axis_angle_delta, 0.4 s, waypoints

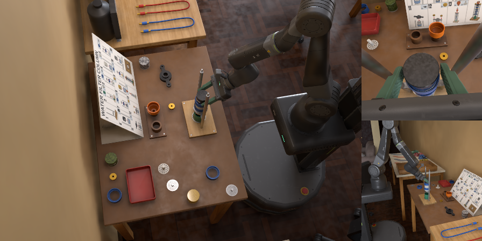R 498 -148 205, 73 0 -68, 0 -100 0, 60. Base. Camera 768 539 1499, -11 -42 -90, -98 19 3

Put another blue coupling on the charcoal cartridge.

position: -2.3 0.1 2.0; rotation: 0.03 0.03 1.00 1.0
base: 0.0 0.0 0.0
